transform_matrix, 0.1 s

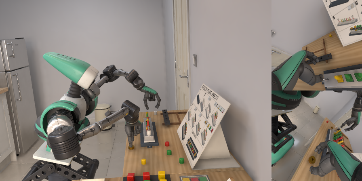R 394 -159 40, 0 0 -100, -1 100 0, 53, tips 15 12 125, 24 81 126, 7 81 125, -10 40 66, -22 39 59. L 516 152 119, 1 0 -100, -95 -31 -1, 43, tips 15 -18 124, 23 -76 125, 6 -76 125, -10 -40 66, -22 -39 59. Base. Camera 468 -1352 544, -3 98 -21, 100 1 -7
right matrix: -1.000 -0.008 0.000 0.394 -0.008 1.000 -0.002 -0.159 0.000 -0.002 -1.000 0.040; gripper: 0.053; thumb: 0.015 0.012 0.125; index: 0.024 0.081 0.126; middle: 0.007 0.081 0.125; ring: -0.010 0.040 0.066; little: -0.022 0.039 0.059
left matrix: 0.315 -0.949 0.015 0.516 -0.949 -0.315 -0.003 0.152 0.007 -0.013 -1.000 0.119; gripper: 0.043; thumb: 0.015 -0.018 0.124; index: 0.023 -0.076 0.125; middle: 0.006 -0.076 0.125; ring: -0.010 -0.040 0.066; little: -0.022 -0.039 0.059
base: 0.000 0.000 0.000

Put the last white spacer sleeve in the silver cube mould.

right gripper: 0.054; little: -0.021 0.039 0.059
left matrix: 0.436 -0.900 0.011 0.522 -0.900 -0.436 0.000 0.207 0.005 -0.009 -1.000 0.108; little: -0.021 -0.039 0.058
